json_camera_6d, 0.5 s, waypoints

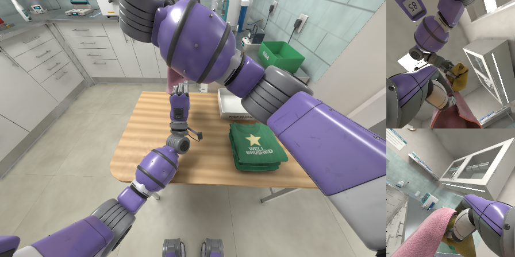R -1 -310 395, 34 -3 94, 35 -93 -15, 6, tips 15 33 123, 16 61 124, 6 46 63, -10 43 56. L -27 -163 475, 7 -89 45, 0 45 89, 0, tips 16 -39 123, 17 -54 124, 7 -45 63, -10 -43 56. Base. Head 0 52. Camera 1308, 0 -62 -78
{"right": {"position": [-0.001, -0.310, 0.395], "rotation": [-0.875, -0.377, 0.304, 0.346, -0.926, -0.153], "gripper": 0.006, "thumb": [0.015, 0.033, 0.123], "index": [0.016, 0.061, 0.124], "middle": [0.006, 0.046, 0.063], "ring": [-0.010, 0.043, 0.056]}, "left": {"position": [-0.027, -0.163, 0.475], "rotation": [0.997, 0.063, -0.035, 0.003, 0.454, 0.891], "gripper": 0.000, "thumb": [0.016, -0.039, 0.123], "index": [0.017, -0.054, 0.124], "middle": [0.007, -0.045, 0.063], "ring": [-0.010, -0.043, 0.056]}, "base": [0.000, 0.000, 0.000], "head": [-0.002, 0.902]}

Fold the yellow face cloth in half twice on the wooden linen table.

{"right": {"position": [0.001, -0.299, 0.416], "rotation": [-0.858, -0.401, 0.321, 0.381, -0.916, -0.124], "gripper": 0.000, "thumb": [0.016, 0.042, 0.120], "index": [0.017, 0.051, 0.121], "middle": [0.006, 0.045, 0.062], "ring": [-0.010, 0.043, 0.056]}, "left": {"position": [-0.057, -0.153, 0.460], "rotation": [0.978, 0.168, -0.126, 0.006, 0.579, 0.815], "gripper": 0.000, "thumb": [0.016, -0.049, 0.120], "index": [0.018, -0.045, 0.121], "middle": [0.007, -0.045, 0.063], "ring": [-0.010, -0.043, 0.056]}, "base": [0.000, 0.000, 0.000], "head": [-0.001, 0.902]}
